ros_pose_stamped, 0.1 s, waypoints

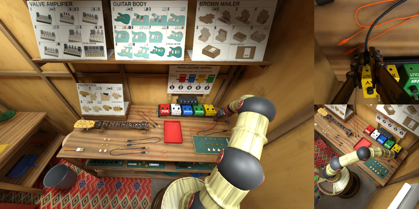R 632 -455 67, 36 -5 -93, 14 99 0, 12. Base. Camera 59 177 901, 70 -7 -71, -11 -99 0
pose: {position: {x: 0.6325, y: -0.4550, z: 0.0672}, orientation: {x: 0.069, y: 0.981, z: -0.014, w: 0.183}}
gripper: {position: 0.0124}
base: {forward: 0.0000, left: 0.0000, turn_left: 0.000}

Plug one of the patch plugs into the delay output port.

pose: {position: {x: 0.6383, y: -0.4565, z: 0.0684}, orientation: {x: 0.069, y: 0.980, z: -0.015, w: 0.184}}
gripper: {position: 0.0000}
base: {forward: 0.0006, left: 0.0004, turn_left: 0.000}
